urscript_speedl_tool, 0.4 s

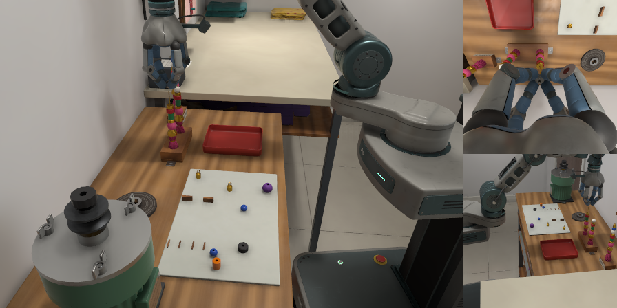R -154 329 871, 0 100 0, -77 0 -64, 13, tips 0 -17 157, 16 0 158, 0 16 158, -16 0 158. Base. Camera 555, 1 53 85, 100 -1 0

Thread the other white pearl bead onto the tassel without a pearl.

speedl(in_tool([-0.002, 0.003, 0.020, 0.00, 0.00, 0.00]), a=5)
rq_move(255)
set_thumb([0.000, 0.000, 0.000])
set_index([-0.002, -0.003, 0.002])
set_middle([0.000, 0.000, 0.000])
set_ring([0.000, -0.003, 0.000])
set_base([0.000, 0.000, 0.000])
